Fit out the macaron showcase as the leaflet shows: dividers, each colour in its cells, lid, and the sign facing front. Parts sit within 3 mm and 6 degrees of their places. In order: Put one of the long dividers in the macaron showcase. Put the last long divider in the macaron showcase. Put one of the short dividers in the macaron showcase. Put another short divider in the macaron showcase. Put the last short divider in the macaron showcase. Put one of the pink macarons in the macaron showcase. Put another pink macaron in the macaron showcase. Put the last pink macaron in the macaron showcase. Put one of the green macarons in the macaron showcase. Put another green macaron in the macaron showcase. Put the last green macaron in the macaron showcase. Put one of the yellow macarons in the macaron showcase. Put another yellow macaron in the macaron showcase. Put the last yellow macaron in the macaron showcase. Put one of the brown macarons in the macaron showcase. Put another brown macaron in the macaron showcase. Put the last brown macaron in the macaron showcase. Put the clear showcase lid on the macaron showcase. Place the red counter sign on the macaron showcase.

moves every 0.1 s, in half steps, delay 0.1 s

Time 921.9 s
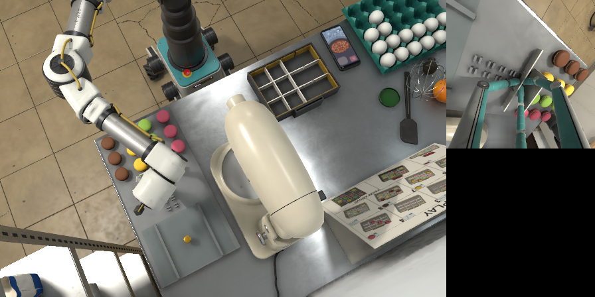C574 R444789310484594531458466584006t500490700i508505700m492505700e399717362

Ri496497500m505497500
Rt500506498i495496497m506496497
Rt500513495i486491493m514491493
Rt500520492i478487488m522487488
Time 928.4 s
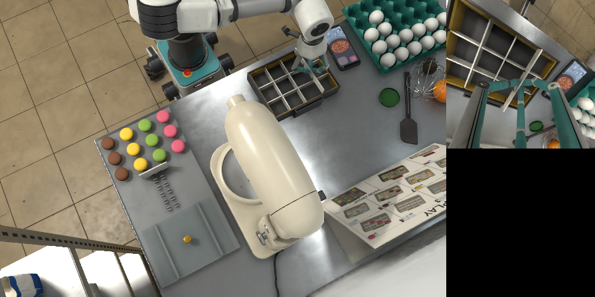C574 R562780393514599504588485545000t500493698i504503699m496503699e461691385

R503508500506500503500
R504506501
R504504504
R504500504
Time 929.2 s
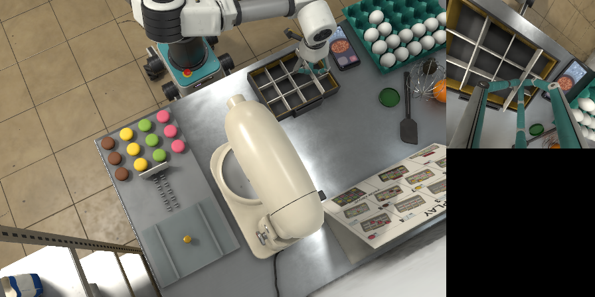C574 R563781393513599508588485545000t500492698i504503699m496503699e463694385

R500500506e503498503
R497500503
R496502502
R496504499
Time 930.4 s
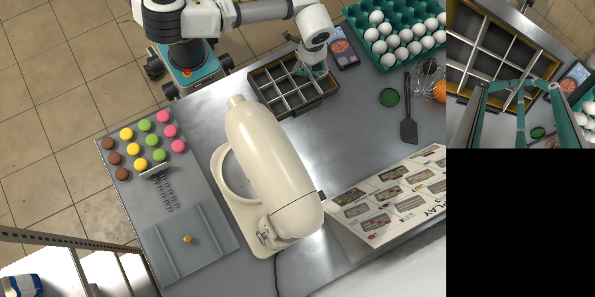C574 R562785393513599508588485545000t500493698i504503699m496503699e462695385

R501510501
R500512503
R500510503
R500506503
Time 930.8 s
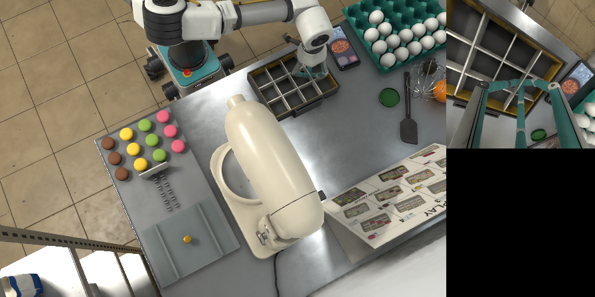C574 R562787393513599508588485545000t500493698i504503699m496503699e463696384

R500502503
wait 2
Rt500516494i480488490m519488490
Rt500507497i491494495m509494495
Rt500497500i504501499m496501499
Rt500493501i508504500m492504500
Rt500493501i508503501
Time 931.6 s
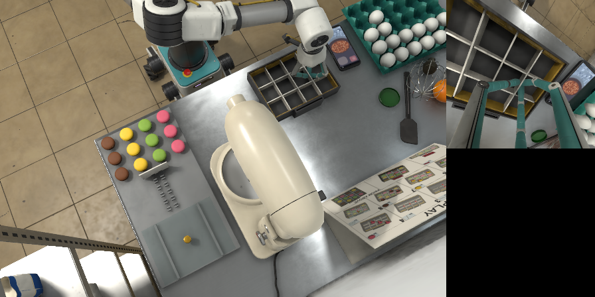C574 R562788393513599508588485545001t500491698i505504698m495504698e463696384

Rm494502501
Rt500499500
Rm497501501
Rt500501500m497501501
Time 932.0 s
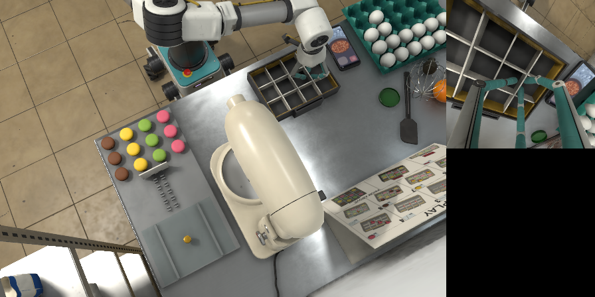C574 R562788393513599508588485545015t500485699i512507699m489507699e463696384

Rm496501501
hold
Rm496501501
R501494501t500494500i505503500m490504501
R501486501t500488500i510506500m483508501
R501472501t500484500i514508500m476512501e505488507
R500458503t500486500i517509500m473513501
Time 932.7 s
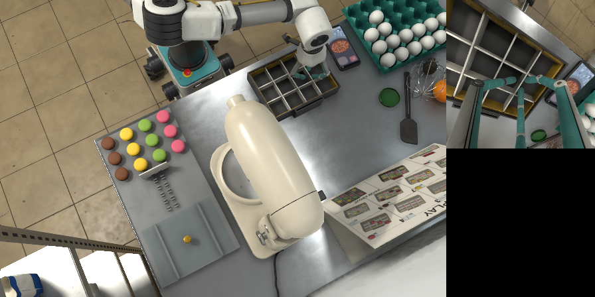C574 R562787393513599508588485545026t500479699i516510699m485510698e463696384

R493440499499496501500i519509501m472512501
R474430495499492501500i507504500
R446432488499486501500i499500500m505498500e453466483
R414446481499482501500i497498500m512495500e425466469
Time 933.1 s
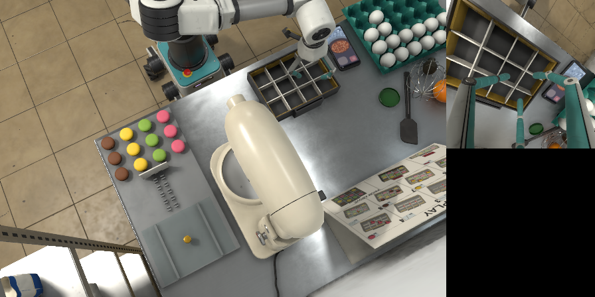C574 R561778393512599507587486547069t500465699i534519699m457523699e461692385

R390466474499478504500m511495500e405472461
R379482472499474504500i499499500e398482457
R374492471497472506500e392488460
R374498471496470504500e392496463
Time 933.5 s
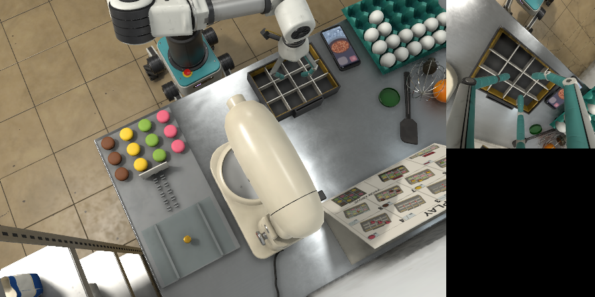C574 R543771388510599508581487557058t500465699i531518699m469518699e445686379

R374498471496470504500e393504466
R374498471497470506500e393506472
R374498471497468506500e389504479
R376498472496468504500
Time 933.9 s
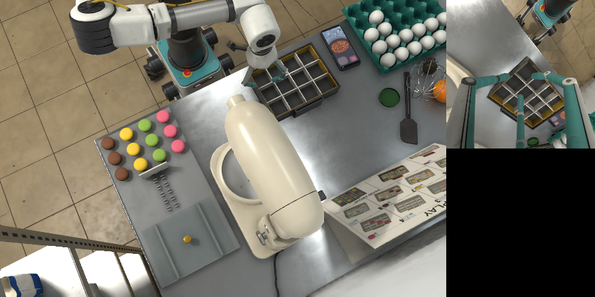C574 R521771382507599507569490571058t500465699i531518699m469518699e424685373

R373498472496466504500
R374498471496468504500e387518493
R374498471496468504500e385518500
R376498472496468504500e387518507
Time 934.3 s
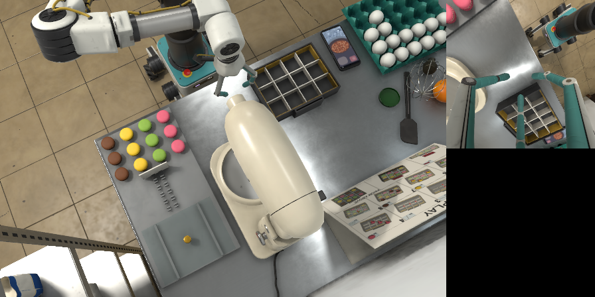C574 R498771377504600506554493584058t500465699i531518699m469518699e404687370

R374498474496468504500
R374498474494470503500
R373498472494470503500
R374498471494472503500e385540530
